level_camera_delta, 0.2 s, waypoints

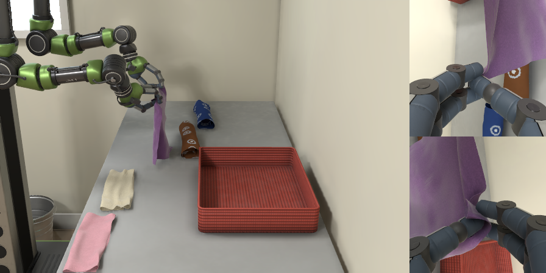R -168 549 1709, 68 39 63, 51 -86 -1, 0, tips 0 -3 140, 12 7 144, -12 7 144. L -171 549 1911, 78 56 -26, -58 81 1, 0, tips 0 0 144, 12 -3 147, -12 0 145. Base. Camera 1587, 0 37 93, 100 0 0

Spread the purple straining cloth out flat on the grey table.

R482516501499501501500t500516490i500485493m500484492 L481516501501499501500t500476484i500524487m500518489 B500500500
